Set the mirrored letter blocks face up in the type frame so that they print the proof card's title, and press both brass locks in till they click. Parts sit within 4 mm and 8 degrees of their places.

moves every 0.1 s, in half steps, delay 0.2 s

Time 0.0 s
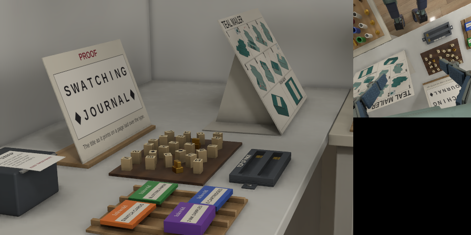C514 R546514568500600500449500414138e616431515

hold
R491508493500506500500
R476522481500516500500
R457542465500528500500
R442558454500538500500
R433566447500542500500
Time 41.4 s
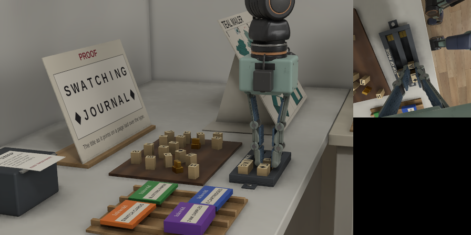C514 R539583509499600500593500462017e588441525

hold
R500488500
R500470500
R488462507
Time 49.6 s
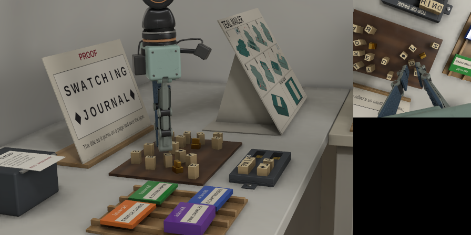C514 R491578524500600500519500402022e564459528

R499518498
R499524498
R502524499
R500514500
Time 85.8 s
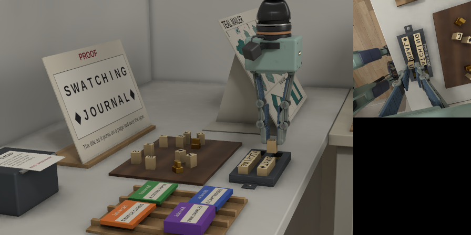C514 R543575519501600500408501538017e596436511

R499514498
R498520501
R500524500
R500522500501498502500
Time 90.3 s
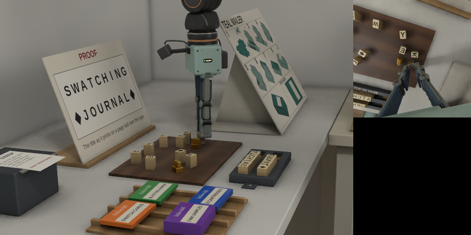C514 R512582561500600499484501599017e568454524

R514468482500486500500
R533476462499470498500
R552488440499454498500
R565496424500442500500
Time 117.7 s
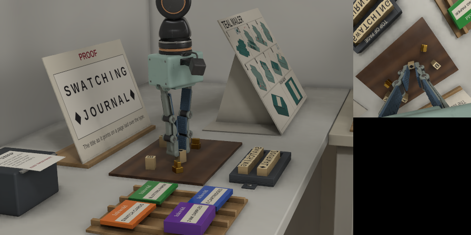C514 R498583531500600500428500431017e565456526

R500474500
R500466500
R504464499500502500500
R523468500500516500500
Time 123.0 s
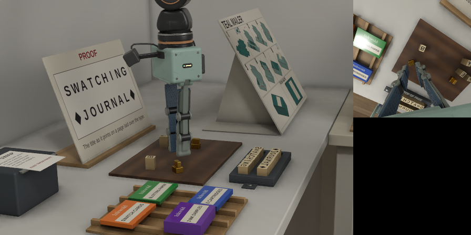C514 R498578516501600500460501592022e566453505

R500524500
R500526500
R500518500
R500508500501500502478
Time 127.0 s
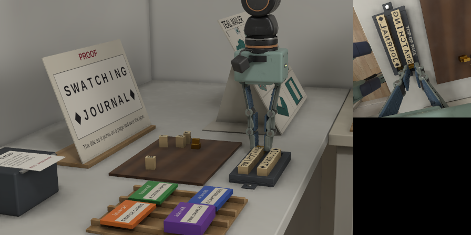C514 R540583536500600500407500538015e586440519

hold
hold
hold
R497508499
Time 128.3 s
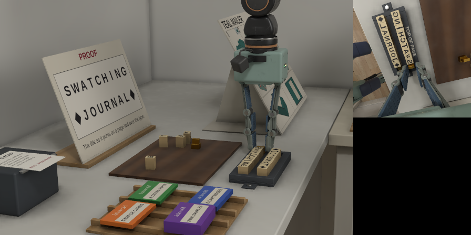C514 R539583535500600500407500538022e586440519

R500468500
R490458506
R470466518500498500500
R444478532500496500500
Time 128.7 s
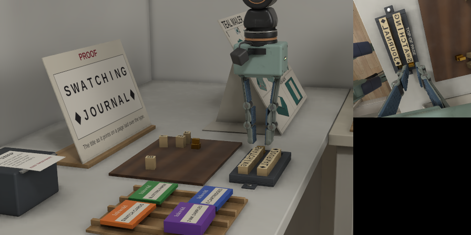C514 R539578536500600500407500538022e589439518

R422492543500496500500e458526529
R408500550500496500500
R405502553500496500500
R417508547501496502500
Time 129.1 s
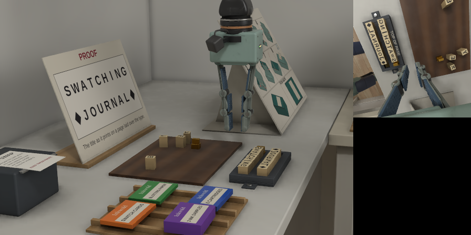C514 R525575543500600500407500536022e585441520

R435520538501496502500
R460520524
R482510509
hold
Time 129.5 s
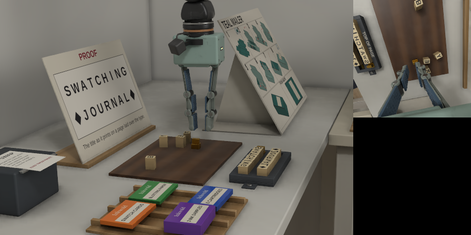C514 R509577553501600499406501533022e573451527

hold
hold
R500508500
R501516497500498500500
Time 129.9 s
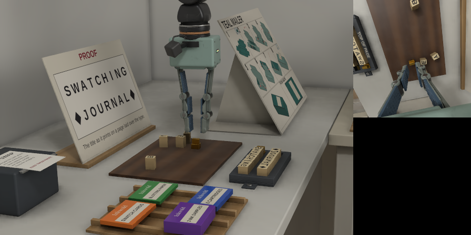C514 R508578554500600500406500533022e571452528

R501524497
R500526500
R498520501
R498508501
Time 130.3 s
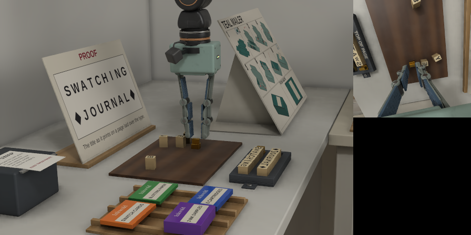C514 R508582553500600500405500532022e570453528

hold
R500500500500500500478
hold
hold
hold
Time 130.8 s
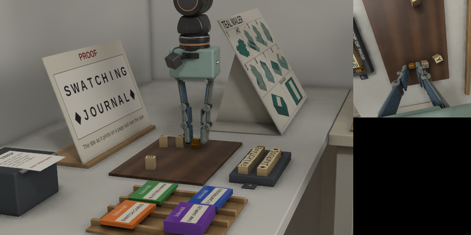C514 R508584553500600500405500532022e568455529

hold
hold
R500498500
R498486501
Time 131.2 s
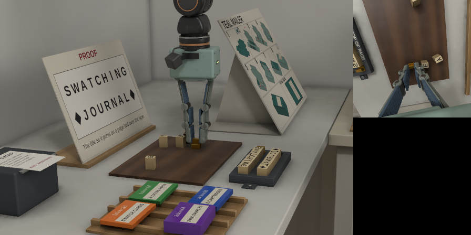C514 R508584553500600500405500532015e568455529

R498474501
R498466501
R504464499
R520468490500502500500
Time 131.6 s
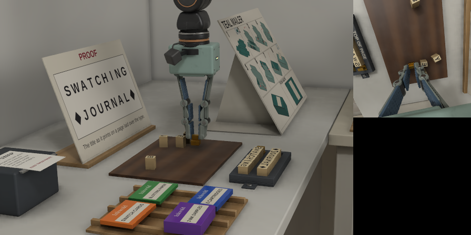C514 R508581553500600500405500532015e570453528

R541478478
R564486467500502500500
R582494458499504498500
R590498455499504498500
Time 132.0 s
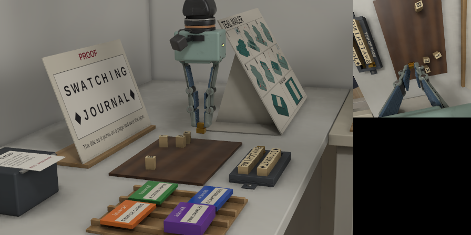C514 R512574551500600500406500533015e575448526

R591500452499504498500
R591500452499504498500
R586504456499504498500
R572510464
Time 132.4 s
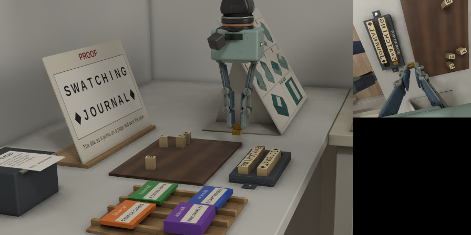C514 R531573541499600500406499535015e588440519

R552516474499502498500
R527512486
hold
hold
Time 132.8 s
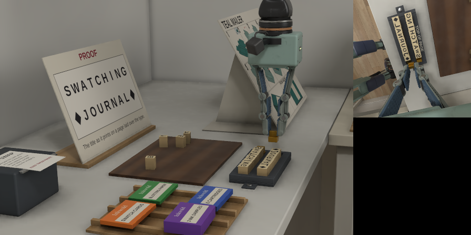C514 R547575533500600500407500538015e597435515

hold
R500506500
R500514500
R498520501
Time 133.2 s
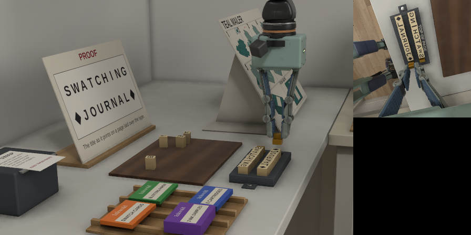C514 R548576532500600500407500538015e597435515

R500522500
R500518500
R500516500
R500514500
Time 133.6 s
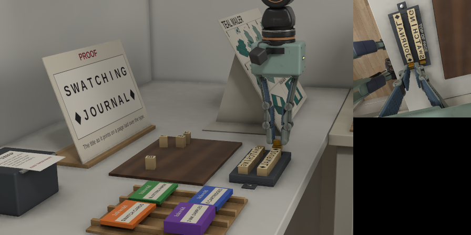C514 R547580532500600500407500538015e594437516

R500514500
R500514500
R500516500
R498518501
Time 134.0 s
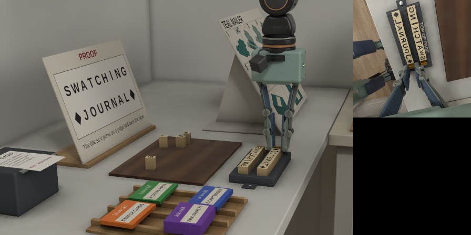C514 R548583532500600500407500538015e591438517

R498522501
hold
hold
hold
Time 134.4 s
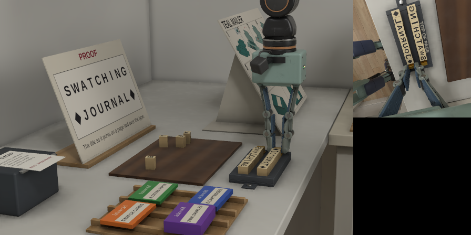C514 R548584532500600500407500537015e590438518

R498506501
R497496499
R497494499
hold
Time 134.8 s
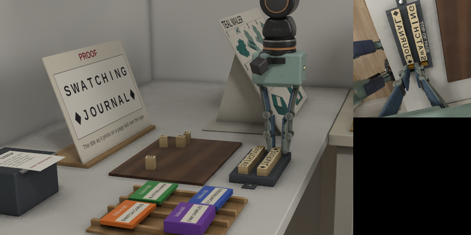C514 R548584532500600500407500538015e590438517

hold
R498494501500500500510
R498494501500500500507
hold
hold
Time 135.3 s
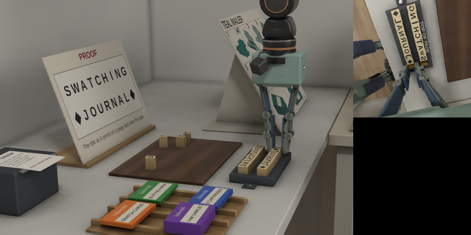C514 R548584532500600500407500537018e590438517

R500488500
R500468500
R500450500500500500538
R497446499
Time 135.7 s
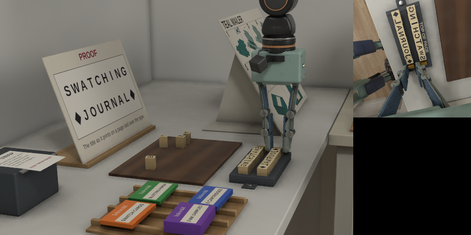C514 R547582532500600500407500538022e592438517

R492432501
R489410504
R490394506
R487390505
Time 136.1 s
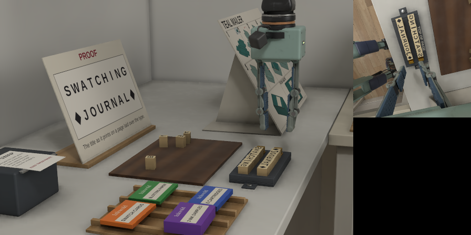C514 R547570532500600500407500538046e602434513

R489404504
R493426503
R494454502
R496480501
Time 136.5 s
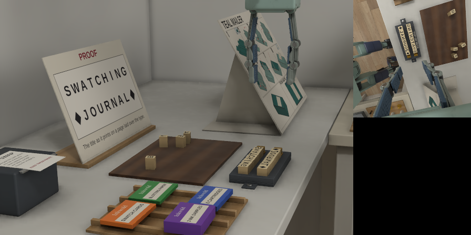C514 R544546534500600500407500537060e616431510

hold
hold
hold
hold
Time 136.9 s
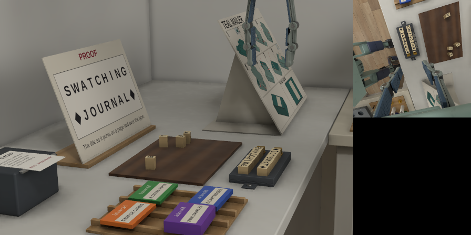C514 R543540534500600500407500538060e618431509

hold
hold
hold
hold
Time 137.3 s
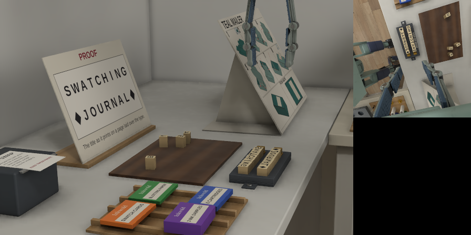C514 R543540534500600500407500538060e618431509

hold
hold
hold
hold
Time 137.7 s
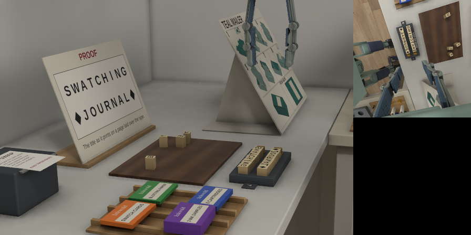C514 R543540534500600500407500538060e618431509

done
